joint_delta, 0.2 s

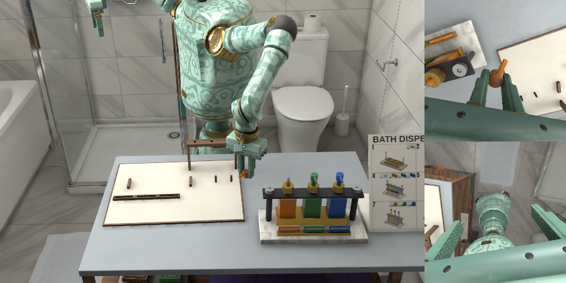R joints 133 27 -103 90 -96 118 -159, 443 -119 438, 0 0 -100, 0 -100 0, 110. L joints 35 122 -72 92 -75 65 -15, 177 683 197, 1 0 -100, 60 -80 0, 21. Torso joints 386. Base. Camera 669 1741 1032, -29 -80 -53, -93 36 -3

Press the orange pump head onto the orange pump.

R501500500500500501500500 L522540446464545523528490 B500500500
